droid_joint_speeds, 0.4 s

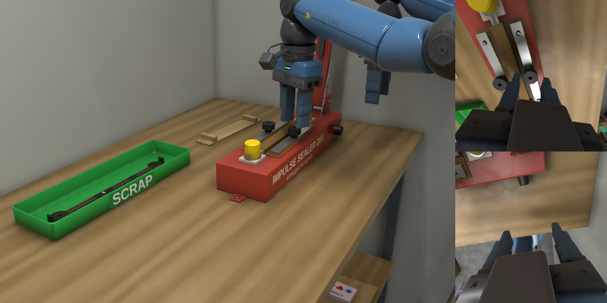R joints -14 -5 115 0 -110 12, 389 -140 132, 0 0 -100, 3 -100 0, 70. L joints -22 15 87 0 -102 -93, 498 50 111, 0 0 -100, -91 41 0, 37. Torso joints 801. Camera 122 881 428, 50 -77 -40, -84 -54 -1

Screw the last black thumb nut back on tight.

[0.00, 0.00, 0.00, 0.00, 0.00, 0.00, 0.26, 0.20, -0.29, 0.58, 0.00, -0.28, 1.24, 0.25, 0.000]
